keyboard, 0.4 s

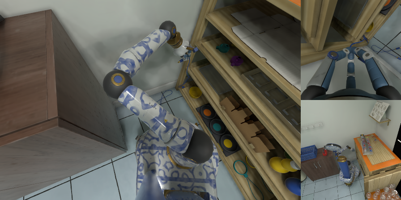R 222 518 559, 59 77 23, -72 64 -29, 0, tips 0 -5 148, 5 4 149, -6 4 149. Base. Head 3 63. Camera 1015, 0 89 46, 100 0 0

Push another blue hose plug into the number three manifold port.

> r10 w1 j1 z15
